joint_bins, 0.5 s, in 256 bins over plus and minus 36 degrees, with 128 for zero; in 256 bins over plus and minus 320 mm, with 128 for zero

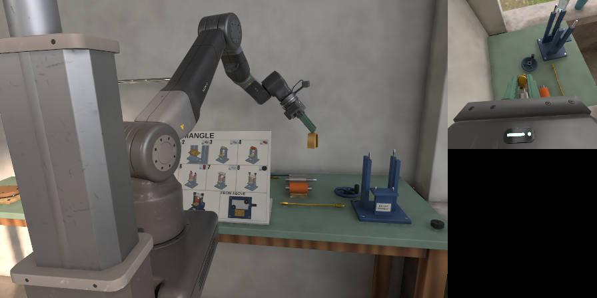R joints 20 60 55 -44 66 -80, 651 -412 240, -13 -62 -77, -98 20 1, 19. Torso joints 512. Base. Camera -484 -267 458, 95 17 -25, 16 -99 -5

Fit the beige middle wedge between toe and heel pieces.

128 128 128 128 128 128 0 128 122 185 128
